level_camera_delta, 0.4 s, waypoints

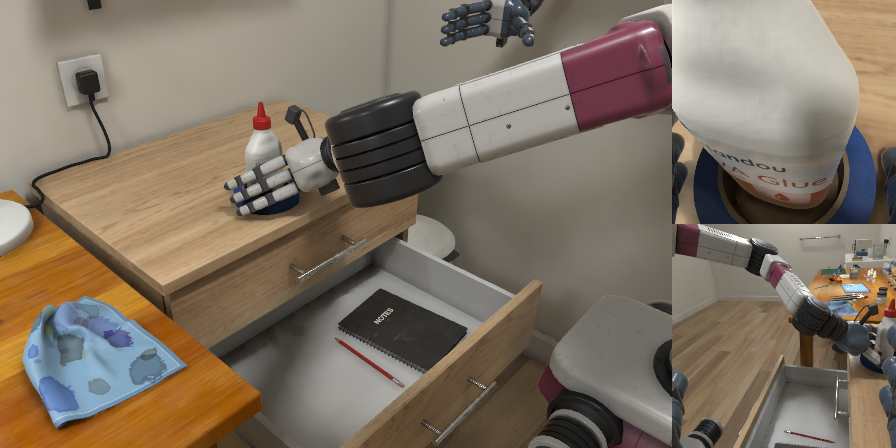R 270 270 1101, -48 9 -87, -88 -1 48, 126, tips 0 -75 145, 23 74 147, 0 74 147, -23 74 147. L -119 480 921, -77 54 35, 49 15 86, 126, tips 0 76 145, 23 -74 147, 0 -74 147, -23 -74 146. Camera 800, 0 52 86, 100 0 0

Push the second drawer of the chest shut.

R500500500 L528484487t500500500i500500500m500500500r500500500
